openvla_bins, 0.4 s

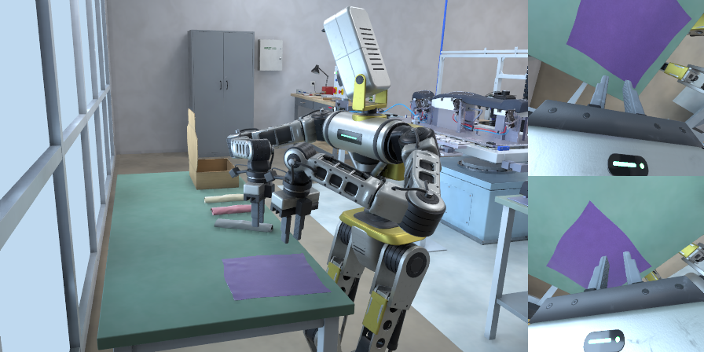R -18 130 1348, -2 97 24, 34 -22 91, 27. L 68 149 1151, -8 92 38, 83 -15 53, 27. Base. Camera 580, 2 -97 -25

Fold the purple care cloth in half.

132 135 134 129 175 140 62 124 141 129 117 156 132 62 128 128 128
